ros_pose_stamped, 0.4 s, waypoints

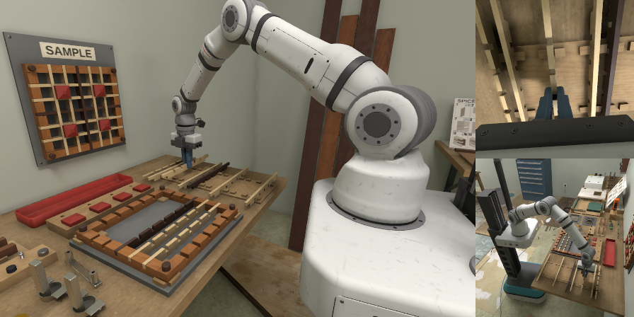R 638 -298 42, 0 -1 -100, -99 14 0, 7. Base. Camera 163 481 361, 31 -90 -31, -94 -33 1
pose: {position: {x: 0.6384, y: -0.2977, z: 0.0422}, orientation: {x: 0.655, y: -0.756, z: 0.004, w: 0.001}}
gripper: {position: 0.0072}
base: {forward: 0.0000, left: 0.0000, turn_left: 0.000}

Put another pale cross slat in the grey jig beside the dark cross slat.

pose: {position: {x: 0.6199, y: -0.2301, z: 0.0743}, orientation: {x: 0.655, y: -0.756, z: 0.003, w: 0.001}}
gripper: {position: 0.0002}
